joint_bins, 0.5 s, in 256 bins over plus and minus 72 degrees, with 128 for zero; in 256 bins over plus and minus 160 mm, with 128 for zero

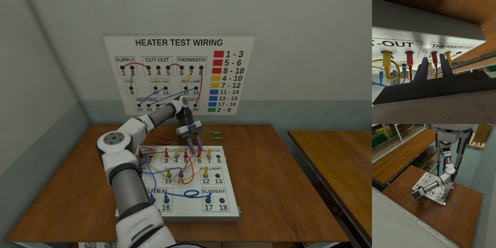R joints -38 89 97 72 49 102 -65, 729 -49 80, -60 -35 -72, 50 -87 0, 29. Torso joints 673. Base. Head 0 39. Camera 256 0 615, 78 0 -63, 0 -100 0

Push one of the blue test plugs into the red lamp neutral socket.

114 151 118 144 131 125 117 101 128 128 128 128 128 128
